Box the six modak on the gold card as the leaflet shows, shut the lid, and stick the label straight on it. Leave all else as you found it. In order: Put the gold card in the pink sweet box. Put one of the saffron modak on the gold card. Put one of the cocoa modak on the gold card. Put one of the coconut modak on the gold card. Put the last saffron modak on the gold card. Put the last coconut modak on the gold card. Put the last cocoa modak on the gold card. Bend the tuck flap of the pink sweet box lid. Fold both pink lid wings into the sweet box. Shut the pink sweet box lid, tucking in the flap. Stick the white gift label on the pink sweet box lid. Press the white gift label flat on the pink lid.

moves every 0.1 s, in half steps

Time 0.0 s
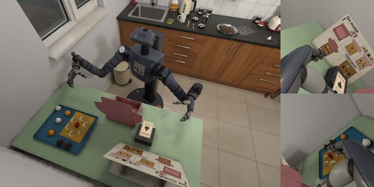C554 R383692413567522429427503432096t515488623i521606624m504606625r487607622l472604602e401749491 L561693352407518469465475590096t515512623i521394624m504394625r487393622l472396602e603755416

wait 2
Ri501500500r500489501l500498501
Ri502500500m501500500r500458494l502476507
Rm502500500r502437467l506446496
Rm502500500r503452448l507440467
Ri501500500l505464455
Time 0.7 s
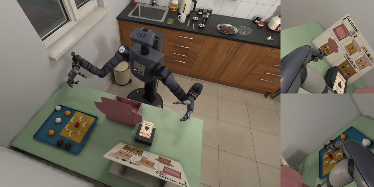C554 R383692413567522429427503432096t515488623i523606624m506606625r489542589l477547596e401749491 L561693352407518469465475590096t515512623i521394624m504394625r487393622l472396602e603755416

Rr501497481l501491466
Rr500500496l500501485
Rr500500498l500501496
R500498500r500501496l500501498 L500498500
R500492500e500492500 L500492500e500492500
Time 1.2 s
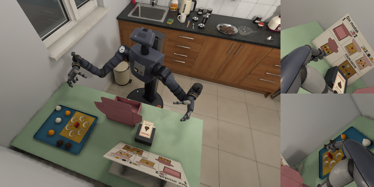C554 R383692413567522429427503432096t515488623i524605624m506606625r490540568l479539561e401749491 L561693352407518469465475590096t515512623i521394624m504394625r487393622l472396602e603755416

R500484500r500500498e500482500 L500482500e500484500
R500474500e500474500 L500474500e499474502
R500468500e500468500 L500468500e499468502
R500460500e500460500 L500462500e500462500
R500454500e498456499 L500454500e502456496
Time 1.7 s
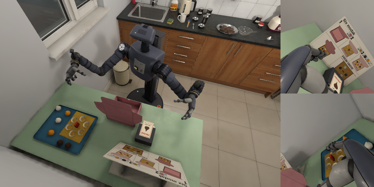C554 R383684413567522429427503432096t515488623i524605624m506606625r490540566l478539560e401742491 L561686352407518469465475590096t515512623i521394624m504394625r487393622l472396602e603748416

R499446502e494450498 L499446502e505450493
R501452503e498454499 L499452502e503454497
R502456501e500458500 L500456500e501456498
R500460500e500460500 L500458500e500458500
R500458500e500458500 L500458500e500458500
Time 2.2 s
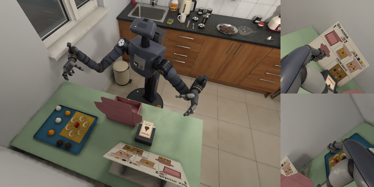C554 R383671413567523429427503432096t515488623i524605624m506606625r490540566l478539560e400730491 L561673352407518469465475590096t515512623i521394624m504394625r487393622l472396602e604735415

R500458500e500458500 L502458501e500458500
R500460500e500460500 L502460501e497460501
R500458500e500458500 L500458500e500460500
R500460500e500460500 L498460499e500460500
R500460500e500460500 L500460500e500460500
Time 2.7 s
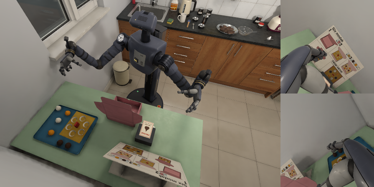C554 R383660413567523429427503432096t515488623i524605624m506606625r490540566l478539560e400718491 L561662352407518469465475590096t515512623i521394624m504394625r487393622l472396602e604724414

R500462500e502462501 L500462500e499462502
R500458500e500458500 L499458502e500458500
R500458500e500458500 L499458502e500458500
R500460500e500460500 L500460500e499460502
R499462502e502462501 L500462500e499462502
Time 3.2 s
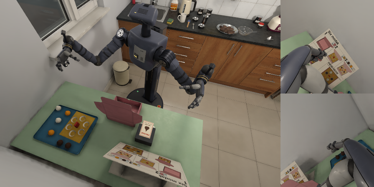C554 R383649413567523429427503432096t515488623i524605624m506606625r490540566l478539560e400707491 L561651352407518469465475590096t515512623i521394624m504394625r487393622l472396602e604713415

R499458502e500460500 L500458500e500458500
R500458500e500458500 L500458500e500458500
R500458500e500458500 L500458500e500458500
R500458500e500458500 L500458500e500458500
R500458500e500458500 L500456500e500458500
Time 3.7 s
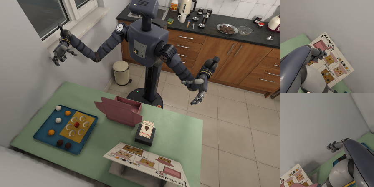C554 R383638413567523429427503432096t515488623i524605624m506606625r490540566l478539560e400696491 L561640352407518469465475590096t515512623i521394624m504394625r487393622l472396602e604702415

R500458500e502458501 L502458501e499460502
R500458500e500458500 L502458501e499458502
R502458501e500458500 L500458500e500458500
R500460500e500460500 L500458500e500460500
R500460500e500460500 L500460500e498460499
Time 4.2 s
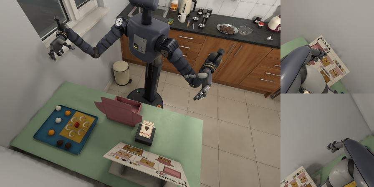C554 R383627413567523429427503432096t515488623i524605624m506606625r490540566l478539560e401685491 L561628352407518469465475590096t515512623i521394624m504394625r487393622l472396602e604691415

R500458500e500458500 L499460502e500460500
R500458500e500460500 L499460502e500460500
R499464502e502462501 L500464500e498462504
R499472502e505468504 L500470500e494468508
R500480500e506478502 L500480500e495478507
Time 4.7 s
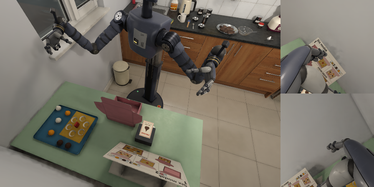C554 R383617413567523429427503432096t515488623i524605624m506606625r490540566l478539560e401675491 L561619352407518469465475590096t515512623i521394624m504394625r487393622l472396602e603681416

R500488500e502488501 L500488500e497488501
hold
hold
hold
hold
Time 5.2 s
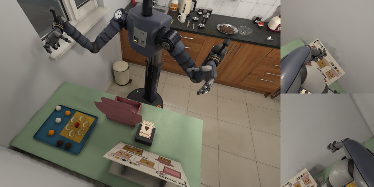C554 R383616413567523429427503432096t515488623i524605624m506606625r490540566l478539560e401673491 L561617352407518469465475590096t515512623i521394624m504394625r487393622l472396602e603679416

hold
B501500505
B502500515
B504500528
R503500497 L503500499 B507500540
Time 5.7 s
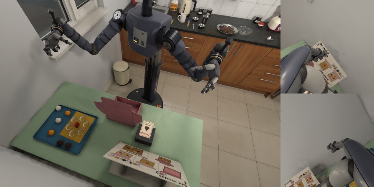C554 R386615405571522433431503428096t515488623i524605624m506606625r490540566l478539560e401673486 L568617354408518464460475588096t515512623i521394624m504394625r487393622l472396602e605679419

R504498495 B509500551
R502500494 B510501560
L503500499 B510501568
L504500502 B511501573
R502498501 B512501576
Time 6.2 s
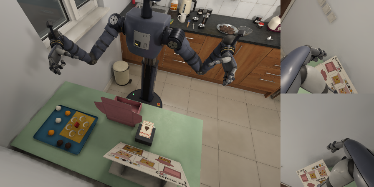C554 R409616371585522452451503413096t515488623i524605624m506606625r490540566l478539560e403673455 L598617366420518443440475576096t515512623i521394624m504394625r487393622l472396602e617679437

B513501578
R501500498 B513501577
B512501574
B511501569
B510501562
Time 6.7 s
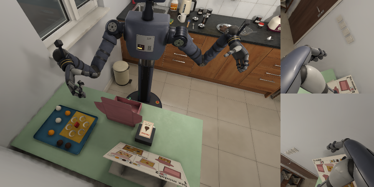C554 R443616341595523477476503403096t515488623i524605624m506606625r490540566l478539560e415673420 L626617387438518423422475557096t515512623i521394624m504394625r487393622l472396602e625679461

B509501553
B507500543
R496500500 L496498498 B505500532
R495500502 B503500520
L496498500
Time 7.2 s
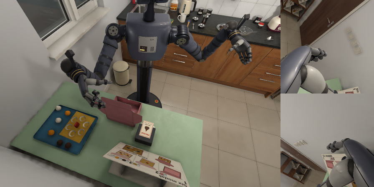C554 R461616331597523490488503401096t515488623i524605624m506606625r490540566l478539560e424673403 L637617400449518416415475547096t515512623i521394624m504394625r487393622l472396602e627679475

R496498505
hold
hold
L501500498
hold
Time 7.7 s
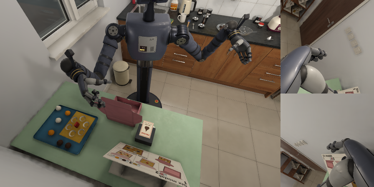C554 R460615331597523489488503401096t515488623i524605624m506606625r490540566l478539560e424673403 L637617399448518416415475547096t515512623i521394624m504394625r487393622l472396602e627679475

hold
hold
R496504500499498502500t500501500i500499500m500499500
R478526501494492508500t500509501i500488501m500491500
R455554502488484519500t500512501i500485501m500488500
R433578504484476526500t500514501i500487500m500488500
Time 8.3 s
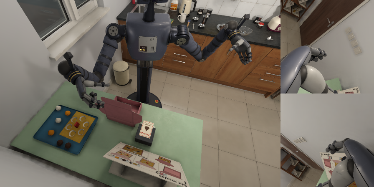C554 R456621332596529494494498400085t515496624i524594625m506598625r490540566l478539560e421674405 L637617399448518416415475547096t515512623i521394624m504394625r487393622l472396602e627679475

R423590506482472531500t500511500i500489500m500488500
R421594507479470532500t500512500i500488500m500488500
R423594506479468534500t500513500i500488500m500488500
R427596508478468536500t500512500i500488500m500488500
R431598509478466536500t500510500i500490500m500488500
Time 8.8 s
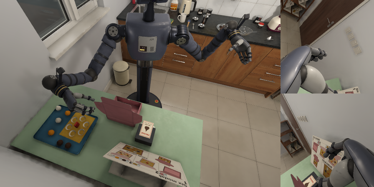C554 R435648334582557511525483405046t515516625i524575625m506579625r490540566l478539560e410672411 L637617399448518416415475547096t515512623i521394624m504394625r487393622l472396602e627679475

R431600509475466537500t500509500i500495500m500490500
R430598511475466537500t500502500i500497500m500495500
R432600512474466539500t500503500m500497500
R433598514474464539500t500504499i500497499m500497499
R432598516476464540500t501515496i499492498m500492497r500500497l501500498
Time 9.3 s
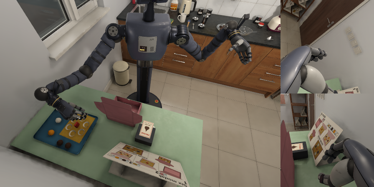C554 R415676337553583517560478423029t515524624i524568625m506568625r490540566l478539560e403667414 L637617399448518416415475547096t515512623i521394624m504394625r487393622l472396602e627679475

R429596517476466540500t500504500i500498500m500498500r500500499l501500500
R427596518477466538500t501509498i500496499m500496499r500500498l500500498
R423594521477466538500t499493502i501504501m500504502r500500501l500500501
R423590521478466536500i500504501m500504501
R425586522479468534500
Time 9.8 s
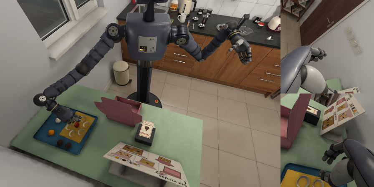C554 R394702342517598509586490450024t515528624i524567625m506567625r490540565l479539559e398664416 L637617399448518416415475547096t515512623i521394624m504394625r487393622l472396602e627679475

R437572519481474529500
R454552515486482522500
R474528509493490512500
hold
hold
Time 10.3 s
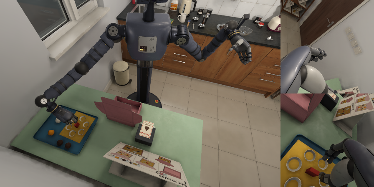C554 R383714345500600500593500464028t515525625i523568625m506568625r490540566l479539560e397664418 L637617399448518416415475547096t515512623i521394624m504394625r487393622l472396602e627679475

hold
R501528498
R497558497
R497570497
R497564497
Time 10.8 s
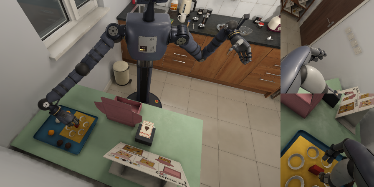C554 R383724345501600500593500464028t515525625i523568625m506568625r490540566l479539560e399663414 L637617399448518416415475547096t515512623i521394624m504394625r487393622l472396602e627679475

R499554497
R501542498499500502500
R502524501
hold
R498500499
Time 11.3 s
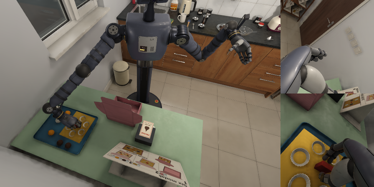C554 R383733345500600500593500464028t515525625i523568625m506568625r490540566l479539560e403660408 L637617399448518416415475547096t515512623i521394624m504394625r487393622l472396602e627679475

hold
hold
Rt500505500i500496500m500496500
Rt500506500i500495500m500495500
Rt500506500i500495500m500495500
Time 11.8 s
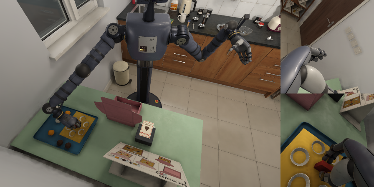C554 R383733344500600500593500464021t515529625i523565625m506565625r490540566l479539560e403659408 L637617399448518416415475547096t515512623i521394624m504394625r487393622l472396602e627679475

Rt500505500i500495500m500495500
Rt500505500i500495500m500495500
Rt500505500i500495500m500495500
Rt500505500i500494500m500495500
Rt501504499i500498499m500499499
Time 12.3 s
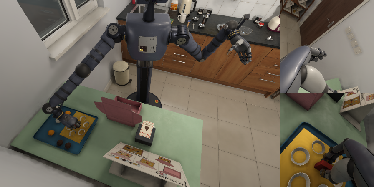C554 R383733344500600500593500464010t515534625i524559626m506559626r490540566l479539560e403659408 L637617399448518416415475547096t515512623i521394624m504394625r487393622l472396602e627679475

Rt501509497i499496498m500497498r500500498l500500498
Rt502515494i499494497m500495496r500500497
R498496499t501515495m500493497r500500497l501500497
R500472500t501515495i498492497r500500497
R500446500r500500497l501501498
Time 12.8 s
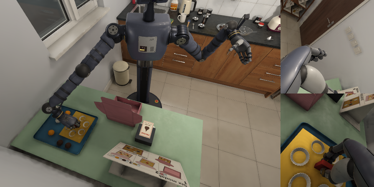C554 R383731344500600500593500464008t515536624i524559625m507559625r490540562l479539557e402661410 L637617399448518416415475547096t515512623i521394624m504394625r487393622l472396602e627679475

R507442509500506500500m499492497r500500497l500500498
R519452517501516498500r500500497l500500498
R526462525503524499500
R528470541504532500500r500501498l500501498
R529476563512538498500
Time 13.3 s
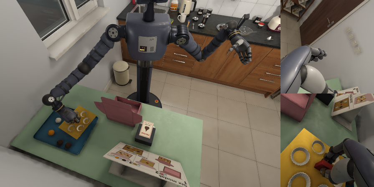C554 R387719350500600502586501449008t515535624i523559625m506559625r491540558l479540554e396673429 L637617399448518416415475547096t515512623i521394624m504394625r487393622l472396602e627679475

R526478581516542498500
R517476590519542497500r499501499l500501498
R512474597522540499500
R510474598525540498500
R521474592522540499500r500501499
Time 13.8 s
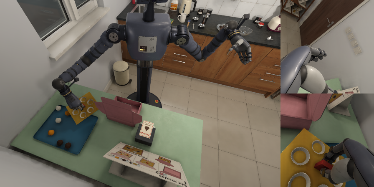C554 R392712375504598519561513421008t515535624i523558625m506559625r490541557l478542551e391678457 L637617399448518416415475547096t515512623i521394624m504394625r487393622l472396602e627679475

R535476585520542500500
R559480569514544502500
R582484553507544503500e535532559
R602488531502542505500e545538541
R614490513497540507500e545538522
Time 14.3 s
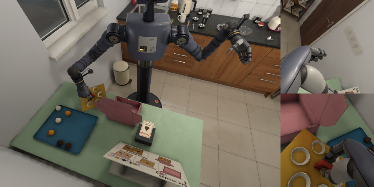C554 R410707392511596525525521406008t515535624i523559625m506558625r490542556l478542551e398684475 L637617400448518416415475547096t515512623i521394624m504394625r487393622l472396602e627679475

R619494497494536508500e543538501
R618498488492532508500e545542482
R617498481490530509500e551544468
R618502479487528510500
R619502477487528510500
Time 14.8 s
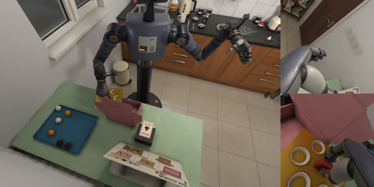C554 R442707388508599513494514401008t515535624i523559625m506558625r490542556l478542551e411695470 L637617399449518416415475547096t515512623i521394624m504394625r487393622l472396602e627679475

R617500477487528510500
R616500474486528511500
R613504471486526511500
R578510460490520509500
R530518450
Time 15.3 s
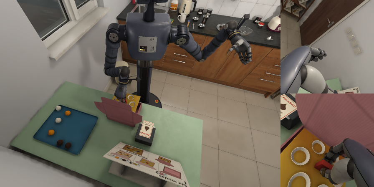C554 R470708380501600501470501405008t515535624i523558625m506559625r490542556l478542551e434704454 L637617399449518416415475547096t515512623i521394624m504394625r487393622l472396602e627679475

R500518461
R492510483500500500500
hold
hold
hold
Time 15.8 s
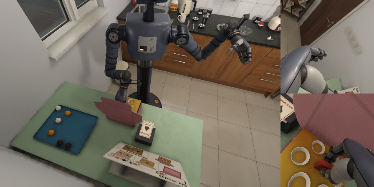C554 R470710375500600501469501405008t515535624i523558625m506558625r490542556l478542551e435704452 L636617399448518416415475547096t515512623i521394624m504394625r487393622l472396602e627679475

hold
R495504491502502490500
R490508487506502481500
R487516490505500483500
R485522494505500489500
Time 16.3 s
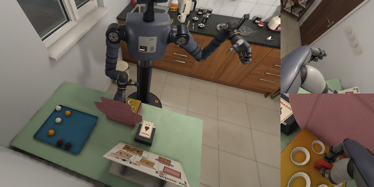C554 R469712373510599503469506405008t515535624i523558625m506558625r490542556l478542551e435704453 L637617399448518416415475547096t515512623i521394624m504394625r487393622l472396602e627679475

R490522498
R496524498
R500534500498500504500
R504544502495500507500
R507552505493500512500
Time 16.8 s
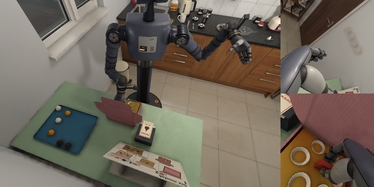C554 R468721372509599504469506405008t515535624i523558625m506558625r490542556l478542551e434705458 L637617399448518416415475547096t515512623i521394624m504394625r487393622l472396602e627679475

R510554507491500516500
R510548507491500516500
R507538503495498511500
R502524501498500506500
R500516500
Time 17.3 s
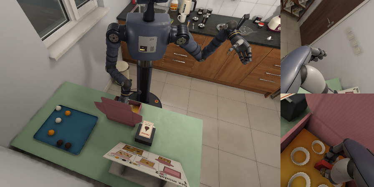C554 R469732373498600498469498405008t515535624i523558625m506558625r490542556l478542551e434705463 L637617399448518416415475547096t515512623i521394624m504394625r487393622l472396602e627679475

R500508500
hold
hold
R500496500t501511497i500495499m500494498r500501500
R500494500t500504499i500498499m500498499
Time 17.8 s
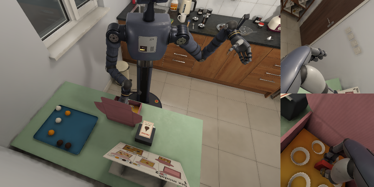C554 R469733373498600498468497405008t515535624i524559626m506559626r490543556l478542551e435705464 L637617399448518416415475547096t515512623i521394624m504394625r487393622l472396602e627679475

R500492500t500499500i500501500m500501500r500499500
R500486500t500498500i499502500m500502500r500499500
R500460500t500497500i499503500m500503500e496500483
R495432502502498501500t500496500i500504500m500504500
R467422512508496501500t500489500i500512500m500511500r500500503l500500503
